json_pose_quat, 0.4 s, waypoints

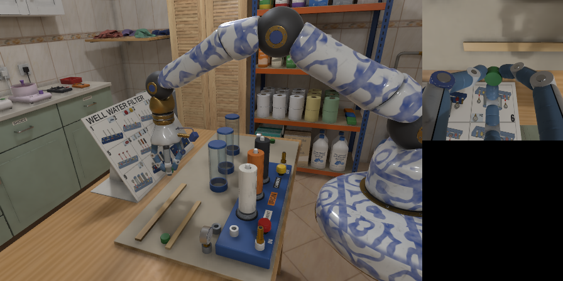R 649 24 908, 1 0 -100, 49 87 1, 18, tips 0 -16 146, 16 9 146, -14 8 146. Base. Camera 259 619 1308, 35 -84 -41, -93 -37 -4
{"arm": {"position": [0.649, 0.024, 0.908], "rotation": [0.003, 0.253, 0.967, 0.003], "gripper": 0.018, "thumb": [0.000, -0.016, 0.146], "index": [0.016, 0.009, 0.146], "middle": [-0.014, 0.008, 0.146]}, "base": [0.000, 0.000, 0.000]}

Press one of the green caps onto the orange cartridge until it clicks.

{"arm": {"position": [0.522, 0.008, 1.005], "rotation": [-0.001, 0.252, 0.968, 0.001], "gripper": 0.003, "thumb": [0.000, -0.002, 0.139], "index": [-0.002, -0.002, 0.136], "middle": [0.003, -0.002, 0.136]}}
